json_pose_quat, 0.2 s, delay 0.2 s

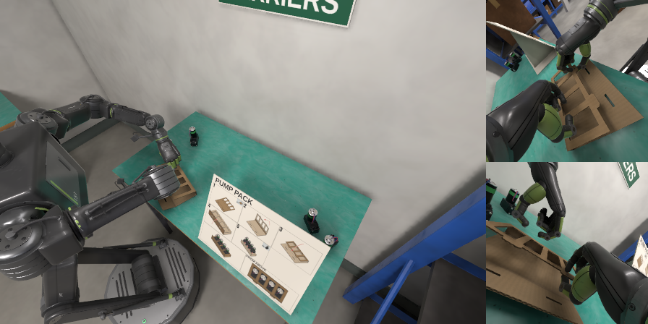R 337 62 847, 50 3 -86, 86 5 51, 0, tips 18 33 109, 20 51 105, 7 45 62, -10 43 56, -22 42 51. L 372 178 861, -8 0 -100, -10 99 0, 14, tips 17 -27 107, 18 -68 108, 6 -44 74, -10 -40 66, -22 -39 60. Base. Camera 374 -597 1675, 29 58 -76, 87 -49 -5
{"right": {"position": [0.337, 0.062, 0.847], "rotation": [0.179, 0.663, 0.701, 0.192], "gripper": 0.000, "thumb": [0.018, 0.033, 0.109], "index": [0.020, 0.051, 0.105], "middle": [0.007, 0.045, 0.062], "ring": [-0.010, 0.043, 0.056], "little": [-0.022, 0.042, 0.051]}, "left": {"position": [0.372, 0.178, 0.861], "rotation": [0.038, 0.051, -0.998, 0.000], "gripper": 0.014, "thumb": [0.017, -0.027, 0.107], "index": [0.018, -0.068, 0.108], "middle": [0.006, -0.044, 0.074], "ring": [-0.010, -0.040, 0.066], "little": [-0.022, -0.039, 0.060]}, "base": [0.000, 0.000, 0.000]}

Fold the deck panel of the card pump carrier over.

{"right": {"position": [0.336, 0.061, 0.844], "rotation": [0.176, 0.664, 0.702, 0.185], "thumb": [0.021, 0.058, 0.090], "index": [0.023, 0.038, 0.101], "ring": [-0.010, 0.043, 0.055]}, "left": {"position": [0.371, 0.178, 0.858], "rotation": [0.036, 0.051, -0.998, 0.000], "little": [-0.021, -0.039, 0.060]}}
